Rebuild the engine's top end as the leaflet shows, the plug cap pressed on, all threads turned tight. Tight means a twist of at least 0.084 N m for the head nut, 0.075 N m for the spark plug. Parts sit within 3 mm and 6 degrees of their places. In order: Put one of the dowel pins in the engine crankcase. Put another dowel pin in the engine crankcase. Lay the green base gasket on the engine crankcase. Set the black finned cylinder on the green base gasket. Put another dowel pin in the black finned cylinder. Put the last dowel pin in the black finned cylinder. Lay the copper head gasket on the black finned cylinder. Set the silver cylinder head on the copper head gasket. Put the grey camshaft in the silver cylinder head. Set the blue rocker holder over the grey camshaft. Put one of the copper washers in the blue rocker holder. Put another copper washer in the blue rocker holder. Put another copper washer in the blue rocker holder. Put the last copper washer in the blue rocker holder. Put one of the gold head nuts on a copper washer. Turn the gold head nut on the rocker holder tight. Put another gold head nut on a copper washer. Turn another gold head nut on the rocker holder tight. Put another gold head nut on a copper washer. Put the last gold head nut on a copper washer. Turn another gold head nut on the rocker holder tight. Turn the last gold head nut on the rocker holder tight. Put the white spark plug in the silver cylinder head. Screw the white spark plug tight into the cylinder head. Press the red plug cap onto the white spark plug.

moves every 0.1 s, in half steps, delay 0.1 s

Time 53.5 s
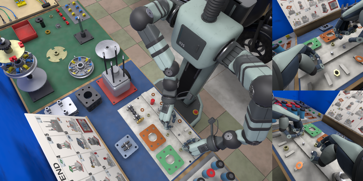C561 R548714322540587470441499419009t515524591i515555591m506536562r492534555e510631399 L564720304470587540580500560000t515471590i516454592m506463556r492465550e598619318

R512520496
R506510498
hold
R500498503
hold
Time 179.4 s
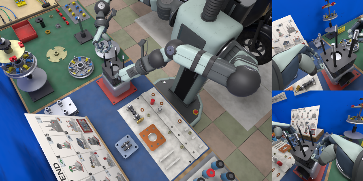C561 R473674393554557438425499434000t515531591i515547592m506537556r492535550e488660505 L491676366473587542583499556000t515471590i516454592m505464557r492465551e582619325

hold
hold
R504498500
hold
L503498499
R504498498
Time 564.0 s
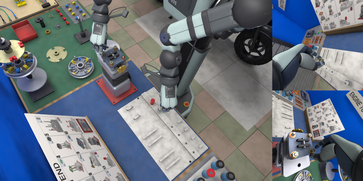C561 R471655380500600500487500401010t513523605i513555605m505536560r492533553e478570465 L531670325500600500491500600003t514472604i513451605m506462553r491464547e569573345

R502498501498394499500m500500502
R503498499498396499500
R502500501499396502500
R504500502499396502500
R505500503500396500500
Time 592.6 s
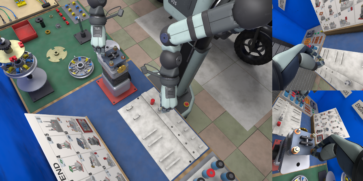C561 R471657379501600499498499400001t510530604i513549605m505538553r491537547e474575467 L531670325500600500491500600002t513471604i514451605m506462552r491464547e569572345

hold
hold
R502500505500516500500e498502495
R503500506500532500500
R504500505502538501500
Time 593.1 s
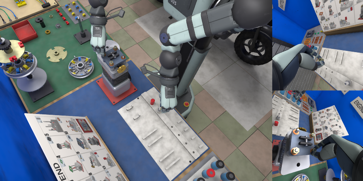C561 R471657379500600499489499401001t513530604i513549605m505538553r491537547e474575467 L531670325500600500491500600002t513471604i514451605m506462552r491464547e569572345

R504500505502536501500
R504498505500522500500
R503500504500508500500
hold
hold
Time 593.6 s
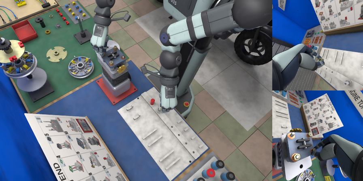C561 R471657379500600499468499405001t513530604i513549605m505538553r491537547e477573464 L531670325500600500491500600002t513471604i514451605m506462552r491464547e569572345

R503500504503536499500
R503500504503566499500
R503500504502552501500
hold
hold
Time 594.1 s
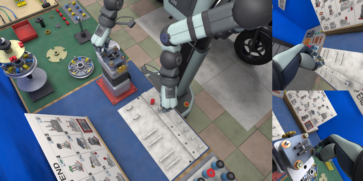C561 R472657379500600499440499420001t510530604i514549605m505538553r491537547e482570458 L531670325500600501491500600002t513471604i514451605m506462552r491464547e569572345

hold
R499500506502514501500
R499498506502528501500
R499498506502522501500 Lt502489497
hold
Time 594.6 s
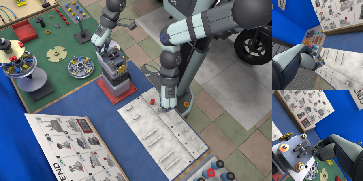C561 R472657379500600499431499428001t510530604i514549605m505538553r491537547e484569455 L531670325500600501491500600003t513471604i514451605m506462552r491464547e569572345

hold
R498500508t513527486
R498500508501502498500
R498500508503508499500
R497500510502514501500
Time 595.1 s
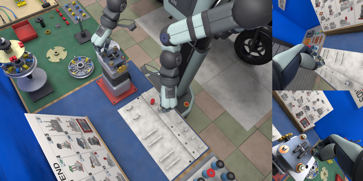C561 R472657379500600498429499430001t510530604i514549605m505538553r491537547e485569454 L531670325500600500491500600003t514471604i514451605m506462552r491464547e569572345

R497498510502512501500t514528486
hold
hold
R501500507t511521491i503478490
R502500505t504508498i501492498
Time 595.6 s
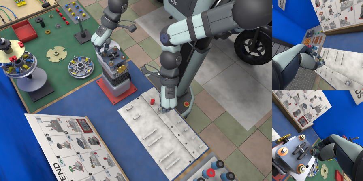C561 R471657379500600499425499434001t511530604i514549605m505538553r491537547e486568453 L531670325500600501491500600003t514471604i514451605m506462552r491464547e569572345

R503500504t499500500i500501500
R503498504t499499500
R503490504i499500499
R501478503t500499499i499499499
R501472503t501497500i500500499
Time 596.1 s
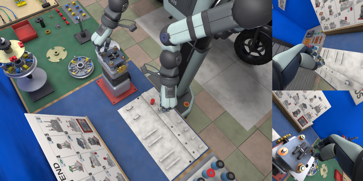C561 R472655380500600499425499434004t510528604i514553606m505538553r491537547e487568452 L531670325500600500491500600003t514471604i514451605m506462552r491464547e569572345

R501474503t501494500i500504500m500500502r500499502
R501484503t502495501i499504500m500498504r500498505e497502505
Rm500498506r500498506
Rm500499506r500499505
Rt501500500m500500502r500499504
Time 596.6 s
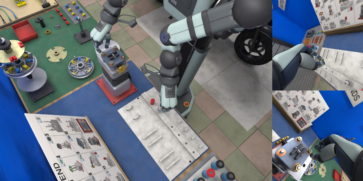C561 R472651380500600499425500434010t512523604i513555605m505535558r491534552e488566455 L531670325500600500491500600003t514471604i514451605m506462552r491464547e569573345

Rm500500502
R503498504m500500502
R497498501500492500500
R487496500500478500500m500501501
R472496497500460500500m500501501
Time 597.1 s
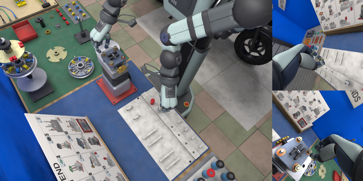C561 R471651379500600500428500431010t512523604i513556605m506535561r491534555e487566455 L531670325500600500491500600003t514471604i514451605m506462552r491464547e569573345

R458496494498442499500
R447494493498426499500
R441492492498414499500
R440492489500408500500
R438494488499406502500
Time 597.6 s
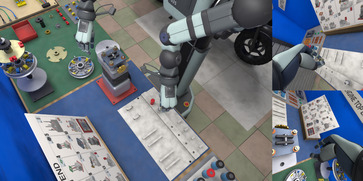C561 R458650377501600500483500402011t512523604i513556605m506536562r491534555e476573465 L531669325500600500491500600003t514471604i514451605m506462552r491464547e569573345

R443494488497410501500
R449494489498420499500
R460494490500434500500
R471496494500452500500
R485496499500472500500
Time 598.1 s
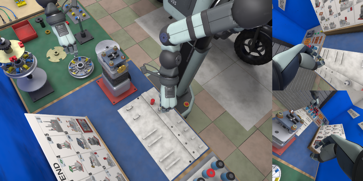C561 R444648374500600500553500415011t512523604i513556605m506536562r491534555e470588454 L531670325500600500491500600003t514471604i514451605m506462552r491464547e569573345

R495496504500488500500
hold
hold
hold
L484490523500502500500
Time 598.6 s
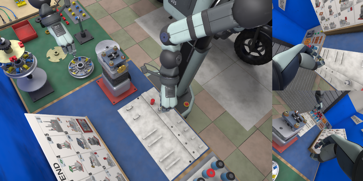C561 R442648374500600500560500420011t512523604i513556605m506536562r491534555e470593449 L531669325500600500491500600003t514471604i514451605m506462552r491464547e569572345

L466478548500506500500e465478541
L452468570500510500500e455466565
L442462585500512500500
L438460589500512500500
L439460588500512500500
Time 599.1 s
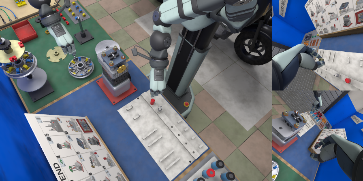C561 R442648374501600500560500420011t512523604i513556605m506536562r491534555e470592449 L520663341500600500498500600003t514471604i514451605m506462552r491464547e561566357

L440460586500512500500
L440462586500512500500
L438462585502512501500
L440462586502512501500
L445468580500512500500
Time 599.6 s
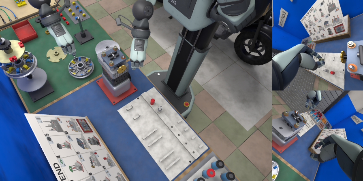C561 R442648374501600500560500420011t512523604i513556605m506536562r491534555e470592449 L502652364500600500509500600003t514471604i514451605m506462552r491464547e553562375

L453478568500510500500
L469498547500508500500
L482514527
hold
L502504501
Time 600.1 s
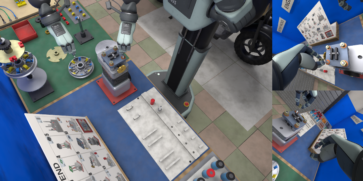C561 R442648374501600500560499420011t512523604i513556605m506536562r491534555e470592449 L492651377501600500516500599003t514471604i514451605m506462552r491464547e547564388

hold
hold
hold
hold
L504500497
L505500496
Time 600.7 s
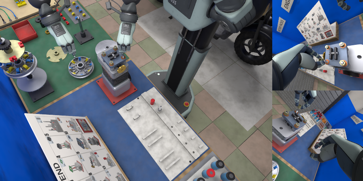C561 R442648374501600500560499420011t512523604i513556605m506536562r491534555e470592449 L492651377501600500516500599003t514471604i514451605m506462552r491464547e547564388

hold
hold
hold
L504510502496502503500e489510494
L504520502495502504500t500488496
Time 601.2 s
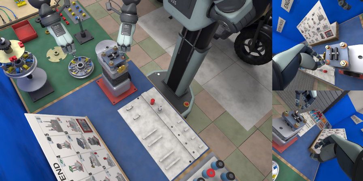C561 R442648374501600500560499420011t512523604i513556605m506536562r491534555e470592449 L493651377501600500516500599003t514471604i514451605m506462552r491464547e547564388

L504522500496500503500
L504516500
L504508500
hold
hold
